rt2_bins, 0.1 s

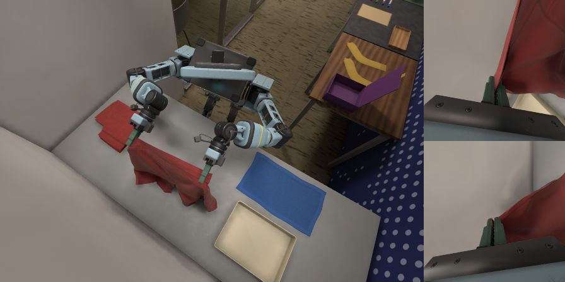R 716 -125 1171, 92 -11 -38, -38 -1 -92, 3. L 716 214 1182, 93 0 -37, -37 1 -93, 3. Base. Camera 870 302 1907, -40 -16 -90, -45 89 4

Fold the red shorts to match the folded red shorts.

0 116 128 116 127 139 127 247 117 128 116 128 137 128 252 128 128 128
